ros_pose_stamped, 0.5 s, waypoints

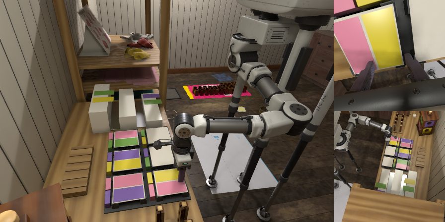R 591 312 46, 1 0 -100, 1 -100 0, 62. Base. Camera 753 798 659, -18 -82 -55, -98 19 4
pose: {position: {x: 0.5913, y: 0.3124, z: 0.0460}, orientation: {x: 1.000, y: 0.003, z: 0.004, w: 0.001}}
gripper: {position: 0.0617}
base: {forward: 0.0000, left: 0.0000, turn_left: 0.000}

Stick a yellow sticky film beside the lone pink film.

pose: {position: {x: 0.5904, y: 0.3218, z: 0.0551}, orientation: {x: 1.000, y: 0.003, z: 0.002, w: -0.008}}
base: {forward: 0.0001, left: 0.0000, turn_left: 0.000}
